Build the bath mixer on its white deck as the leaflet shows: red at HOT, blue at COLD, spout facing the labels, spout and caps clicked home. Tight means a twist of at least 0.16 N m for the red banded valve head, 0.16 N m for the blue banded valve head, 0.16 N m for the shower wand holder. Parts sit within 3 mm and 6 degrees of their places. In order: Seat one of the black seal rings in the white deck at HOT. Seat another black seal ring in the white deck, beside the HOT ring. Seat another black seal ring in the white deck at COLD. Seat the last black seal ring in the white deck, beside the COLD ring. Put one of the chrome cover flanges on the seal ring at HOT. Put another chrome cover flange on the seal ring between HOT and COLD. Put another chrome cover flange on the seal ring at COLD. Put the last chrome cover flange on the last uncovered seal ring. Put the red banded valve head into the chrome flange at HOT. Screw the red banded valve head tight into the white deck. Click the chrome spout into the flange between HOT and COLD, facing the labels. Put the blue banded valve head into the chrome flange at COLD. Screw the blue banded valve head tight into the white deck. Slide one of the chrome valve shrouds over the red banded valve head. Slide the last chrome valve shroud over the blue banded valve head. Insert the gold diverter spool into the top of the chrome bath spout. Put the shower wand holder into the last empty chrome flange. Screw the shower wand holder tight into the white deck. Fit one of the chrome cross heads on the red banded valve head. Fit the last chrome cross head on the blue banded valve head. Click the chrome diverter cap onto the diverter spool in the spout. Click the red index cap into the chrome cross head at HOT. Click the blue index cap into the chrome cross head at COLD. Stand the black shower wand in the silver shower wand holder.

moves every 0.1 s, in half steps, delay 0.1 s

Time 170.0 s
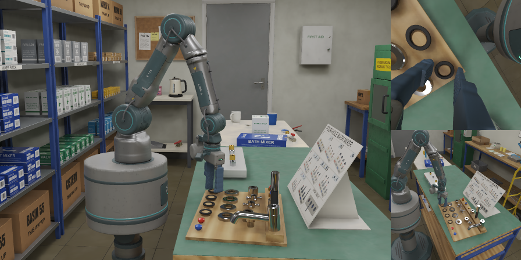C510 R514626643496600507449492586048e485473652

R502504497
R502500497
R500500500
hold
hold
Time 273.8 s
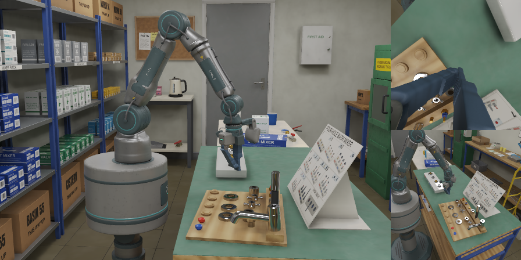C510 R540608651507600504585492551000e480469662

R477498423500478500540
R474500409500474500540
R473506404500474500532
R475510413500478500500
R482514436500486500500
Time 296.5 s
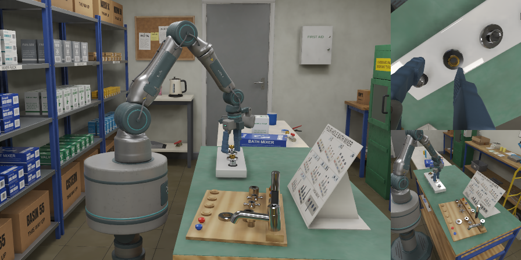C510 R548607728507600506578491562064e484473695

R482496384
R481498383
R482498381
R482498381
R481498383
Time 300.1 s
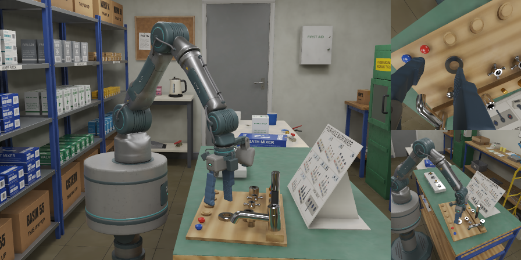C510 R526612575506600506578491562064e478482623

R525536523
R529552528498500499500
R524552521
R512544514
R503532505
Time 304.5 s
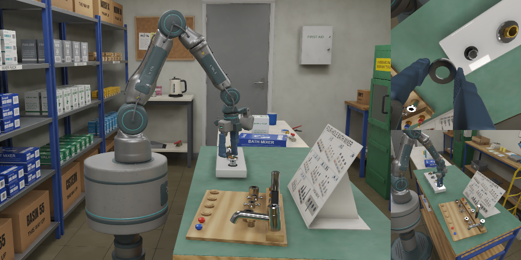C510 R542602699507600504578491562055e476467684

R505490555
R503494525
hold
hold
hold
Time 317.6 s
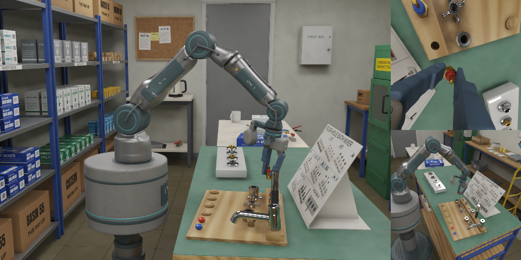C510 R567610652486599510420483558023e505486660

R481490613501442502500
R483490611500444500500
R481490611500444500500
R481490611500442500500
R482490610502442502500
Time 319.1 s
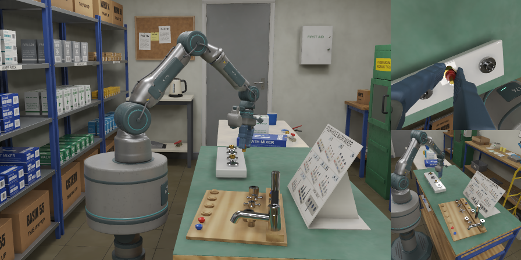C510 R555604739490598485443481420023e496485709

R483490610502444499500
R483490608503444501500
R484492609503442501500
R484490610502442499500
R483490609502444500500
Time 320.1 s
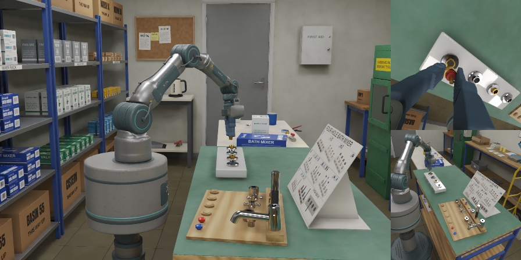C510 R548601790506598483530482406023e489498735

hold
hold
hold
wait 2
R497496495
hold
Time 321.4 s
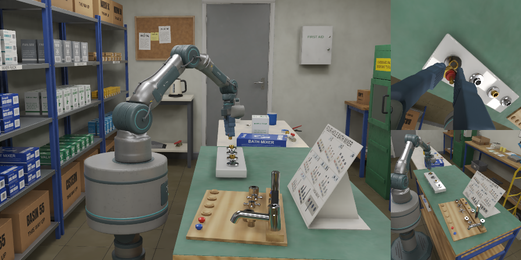C510 R548603789505598483531482407023e490498735

R502526488
R499518496
R497514497
R499512497
R496512499
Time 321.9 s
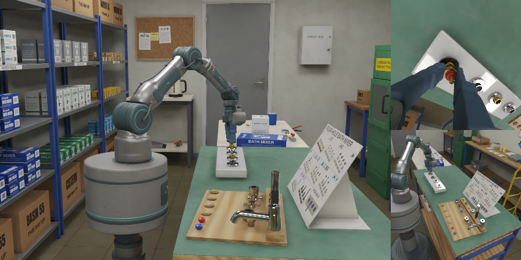C510 R549610787506598483532483407023e491500735

hold
hold
hold
R493498496500534500500
R491498497500568500500
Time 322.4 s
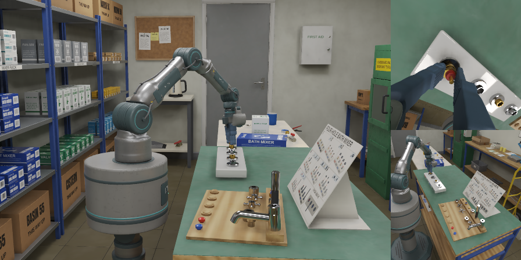C510 R549611787505598483530482406023e491501736

R488498497500594500500
R486498501500606500500
R486498503500612500500
R489498505502614499500
R490498507502614499500
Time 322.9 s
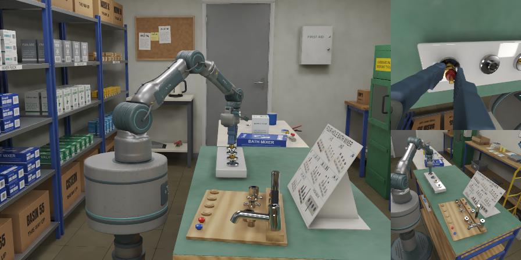C510 R546611787490598485445482419023e495504735

R492498509500614500500
R494498511502614501500
R499498511502614501500
R501498511502614500500
R504498510502614500500
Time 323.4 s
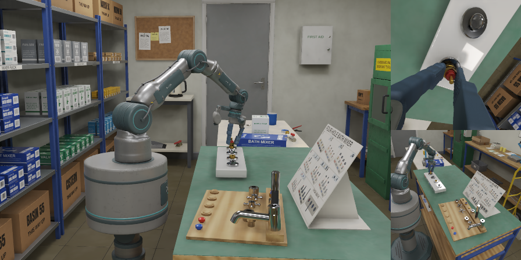C510 R545611790482598500402482506023e497502732

R508498509502614500500
R510498509502612499500
R512498507502612499500
R513498504501614499500
R514498500501614498500
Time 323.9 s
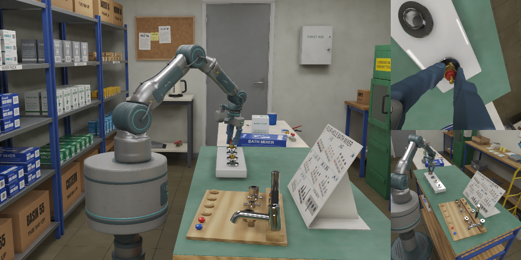C510 R546612793491598515454482587023e494496728

R516496498502614501500
R515496495502614500500
R514496494502612498500
R512496491501610498500
R510496489502608499500
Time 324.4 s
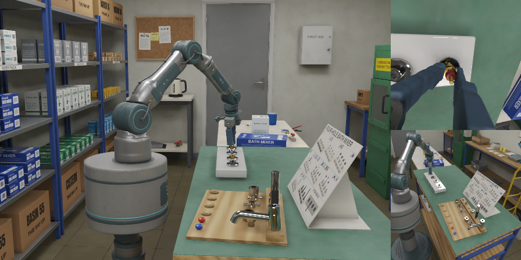C510 R549612793509598515551483584023e490493728

R509496486500610500500
R506496484500612500500
R503498483500612500500
R501498484500608500500
R498498486500588500500
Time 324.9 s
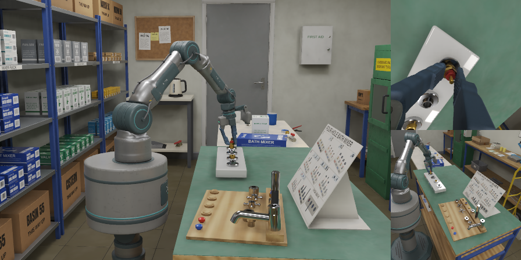C510 R551612791517598500598483502023e488495732

R497498488500564500500
R498498492500534500500
R498498494500512500500
hold
hold
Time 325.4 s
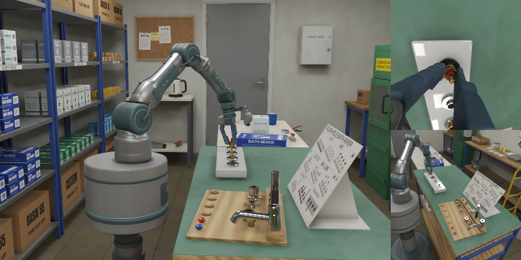C510 R551612789516598493591482463023e488496733

R498498496500500500516
hold
hold
hold
hold
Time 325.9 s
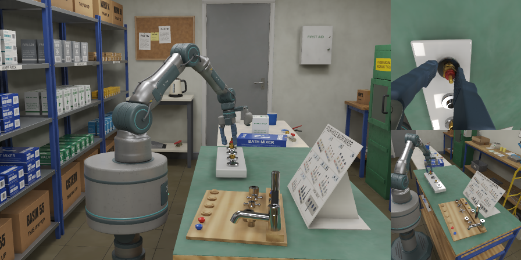C510 R551612789516598493591482463040e489496733

hold
R501496497500496500500
R507494497500492500500
R510494498500474500500
R507496506500438500500
R500496513501408497500
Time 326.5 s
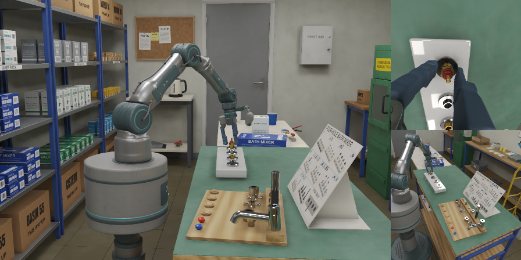C510 R553612789517598496596483476040e489496732

R497496517502392498500
R494494516500388500500
R491496514500388500500
R488496512500388500500
R483498510500388500500
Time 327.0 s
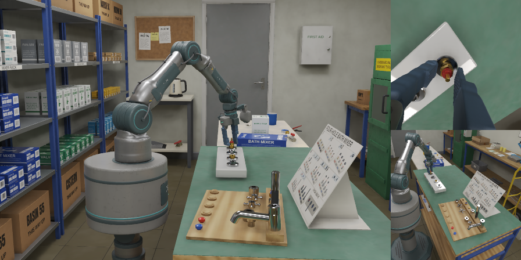C510 R552612793513598511573483566040e490494729

R483498508500386500500
R479498503500384500500
R479496501503384501500
R477496496502386502500
R481498492500386500500
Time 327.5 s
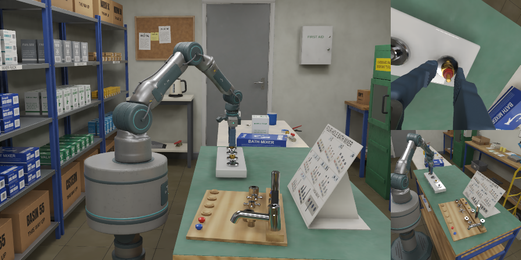C510 R547611795496598517480482596040e493496729

R483498488500384500500
R484498484500384500500
R488496481500386500500
R490496480498386501500
R493498479498386501500
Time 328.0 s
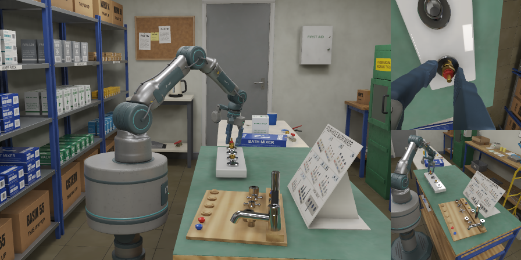C510 R544611792483598506407482531040e496501731

R497498478500386500500
R502498478500386498500
R506496481498384498500
R509498484498384499500
R512498487498386499500
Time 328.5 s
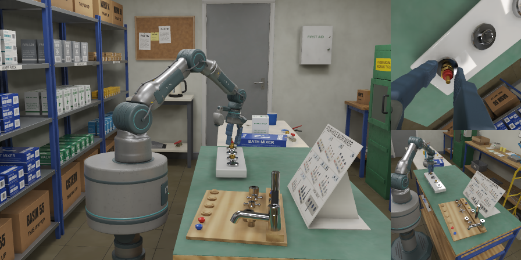C510 R544611787487598488427482434040e495503734

R515496489499386499500
R515496494499394498500
R511496496499414498500
R508498501500440498500
R502498506500470500500
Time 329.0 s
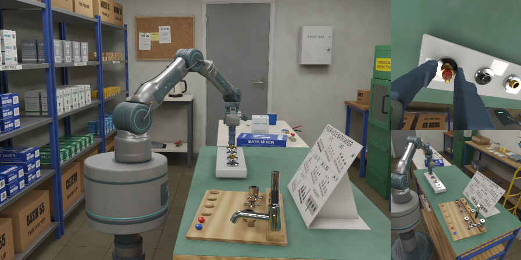C510 R548611785501598482506482402040e492501735

R499500510500492500461
hold
hold
hold
hold
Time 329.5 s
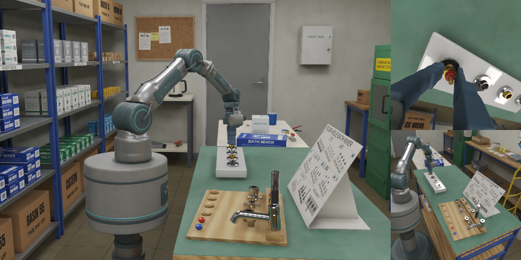C510 R549612787502598482514482403024e492502736

hold
R496496497502514500500
R492496499502546500500
R488496499500578500500
R486496502500600500500
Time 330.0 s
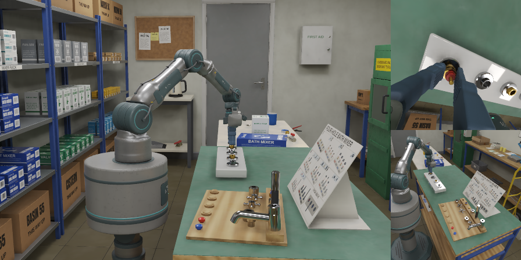C510 R548612787499598482492482402024e493504736

R487496504500612500500
R488496507500618500500
R489496509500618500500
R493496513500618500500
R497496512502618501500
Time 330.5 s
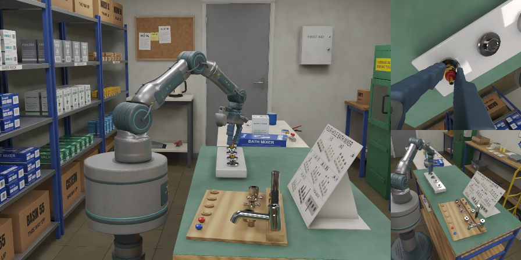C510 R545612788484598491412482456024e497504734

R500496513503618499500
R504496513500618500500
R507496514502618500500
R510496512502618499500
R512496509502618499500
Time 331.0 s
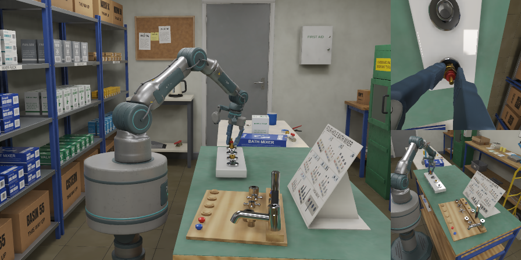C510 R545612792485598510419482556024e496499730

R515496505502618499500
R518496503501618498500
R518496499501616498500
R517496495500614498500
R516496494500612498500
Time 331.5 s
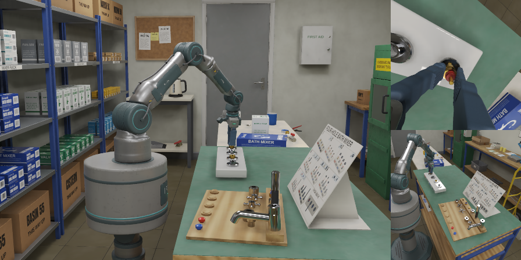C510 R548612794501598517511483598024e492494728

R514496491500612498500
R512496488502612499500
R510496486502612499500
R506496484500612500500
R504496481500614500500
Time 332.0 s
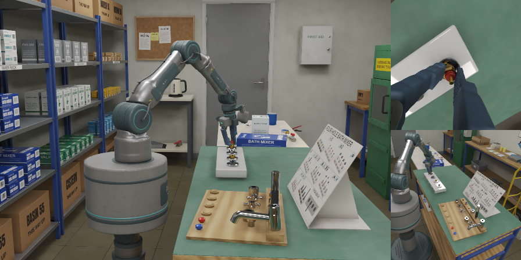C510 R551612792516598508589483542024e489494731

R502496482500612500500
R498496484500592500500
R497496488500564500500
R498496490500534500500
hold
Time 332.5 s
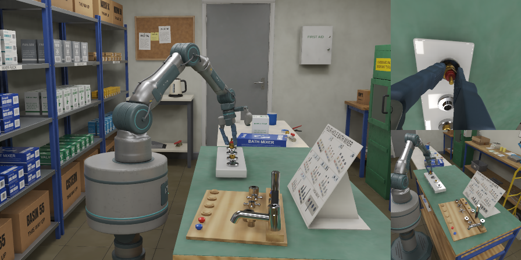C510 R551612789517598494592482465024e489496733

hold
hold
R498496496500498500516
hold
hold
hold
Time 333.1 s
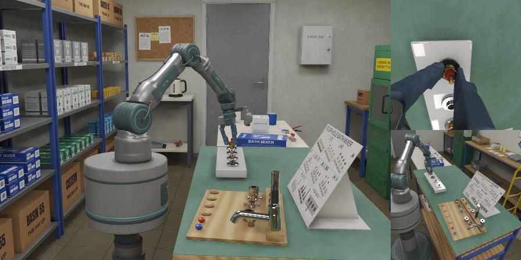C510 R551612789516598494591482463040e489496733

hold
R497498499
R501496497500498500500
R507494495500494500500
R510494498500470500500
R507496506499434498500
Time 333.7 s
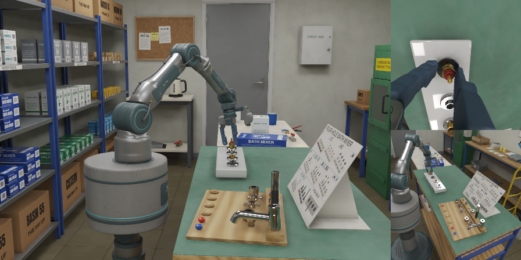C510 R553612789517598494593483467040e489496733

R500496513499406498500
R496496517500392500500
R493496516500388500500
R490496514500388498500
R487496514501388498500
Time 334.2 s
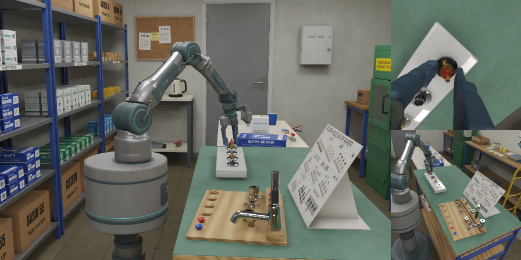C510 R553612793515598509584483552040e490494730

R483496509502386501500
R482498507501386502500
R480498502500386500500
R477498499500384500500
R478496496500384500500
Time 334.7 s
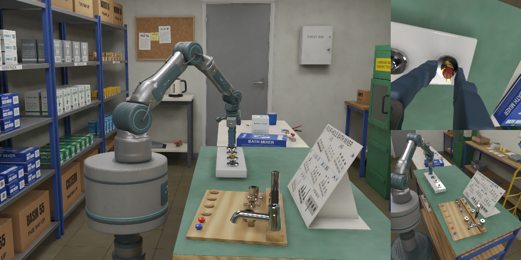C510 R548612795500598517499483598040e493495729

R481496492500386500500
R483498488500386500500
R484498484499384502500
R486498482499384501500
R491498480500386500500
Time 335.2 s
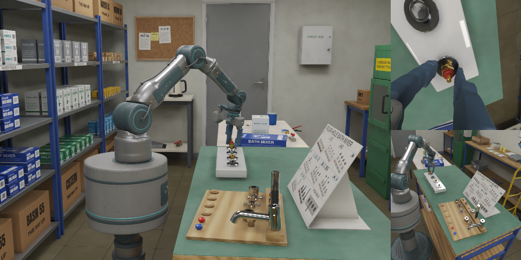C510 R544612793485598509414482548040e496500731

R493498479500386500500
R498496478498386500500
R502498480498386500500
R506496481498386498500
R510496483499386497500
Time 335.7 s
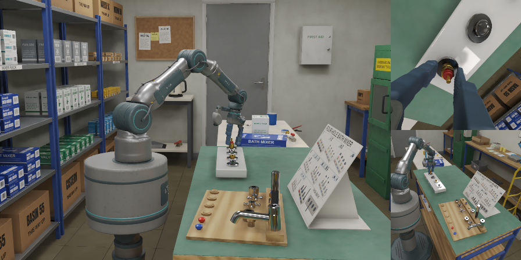C510 R544612788484598491415482450040e495503734

R512496487498386499500
R515498490500386500500
R515498494500394500500
R511496496499414498500
R508496501500444498500
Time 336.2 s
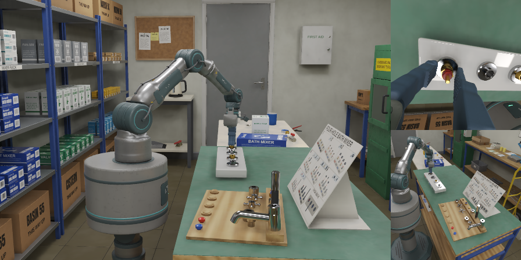C510 R548612785499598482496482402040e493502735

R502498508500474498500
R499500508500494498460
R495500505500500500500
hold
hold
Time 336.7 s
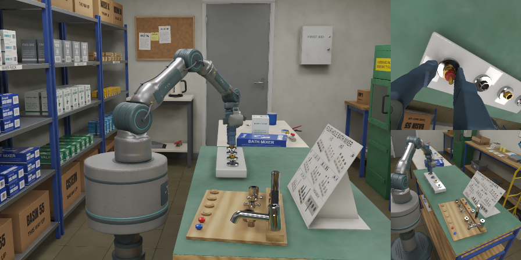C510 R549612787502598482514482403034e492502736

hold
hold
R496496497500516500500
R492496499500548500500
R488496499502582500500
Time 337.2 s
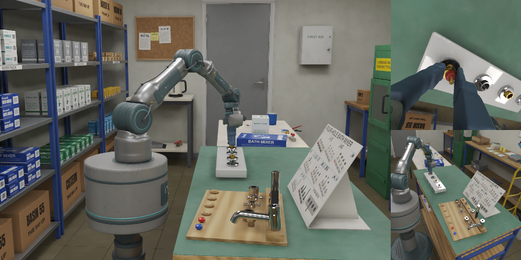C510 R548612787501598482505482402024e493503737

R486496502502604500500
R487496504500614500500
R488496507500616500500
R490496509502618499500
R495496511500618500500
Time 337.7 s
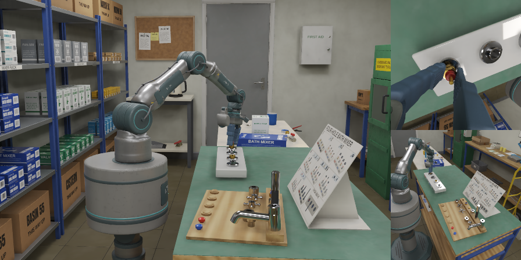C510 R545612788486598489422482440024e496505735

R497496512502618501500
R500496513502618501500
R505496513500618500500
R507496511502618500500
R510496511502618499500
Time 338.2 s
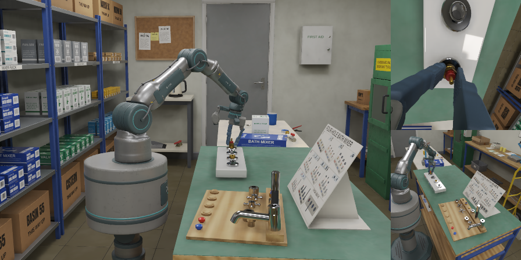C510 R545612791483598506410482540024e496500730

R512496509502618499500
R514496506501618499500
R516496501501616498500
R515496500501616498500
R517496497500614498500
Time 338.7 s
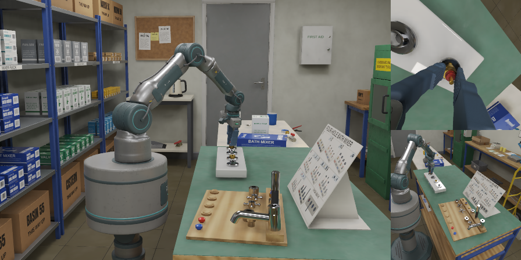C510 R547613794498598517492483598024e492495728

R516496494502612500500
R514496490502612500500
R512496488500612500500
R509496486500612500500
R506496484501612498500
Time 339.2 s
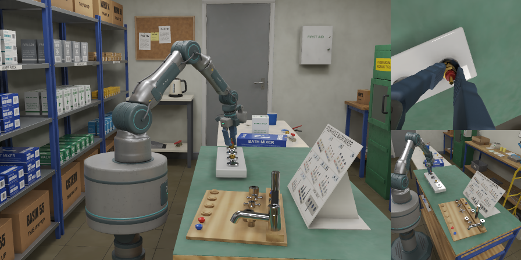C510 R550613793514599510580483557024e489493730

R503496483500614500500
R501496484500610500500
R499496486500588500500
R497496488500562500500
R498496492500532498500
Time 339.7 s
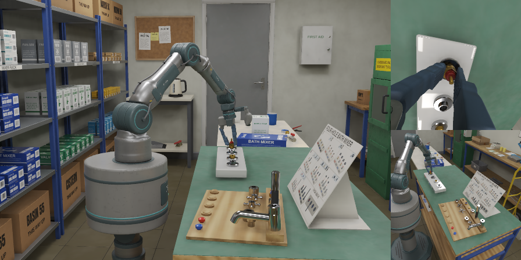C510 R551613790517598495594483471024e489496733

hold
hold
R498496496500500500516
hold
hold
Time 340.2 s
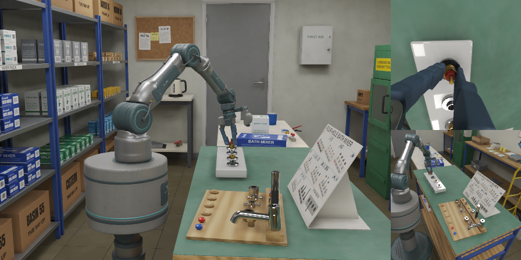C510 R551613789516598494591483462024e489496734

hold
hold
R501496497500496500500
R508494494500492500500
R510494498500470500500
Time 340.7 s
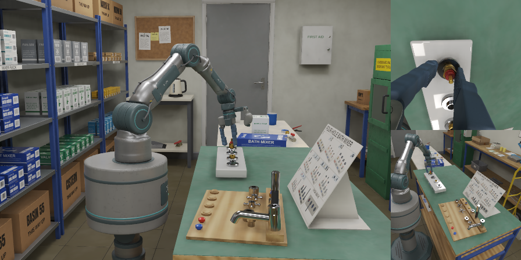C510 R552612789516598494592482464040e489496733

R505496509500436500500
R498496515499408498500
R496496517500396498500
R494496514500392500500
R493496515502390500500
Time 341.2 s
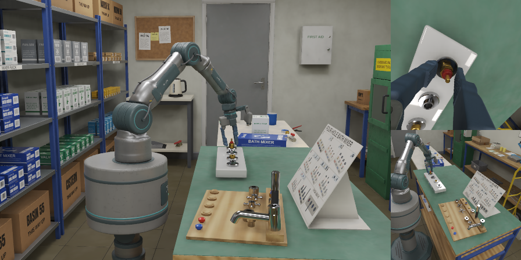C510 R553612792517598505593483531040e489494731

R488496512503388499500
R483496510501388498500
R481496506500390500500
R481498504500390500500
R481498500500390500500
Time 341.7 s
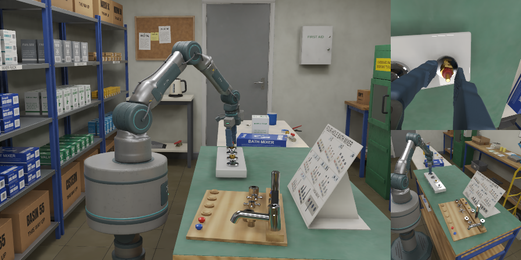C510 R549612795504598517524483596040e492495729

R479496497500390500500
R478496493500390502500
R480498489499388502500
R483500485500388500500
R486498482500390500500
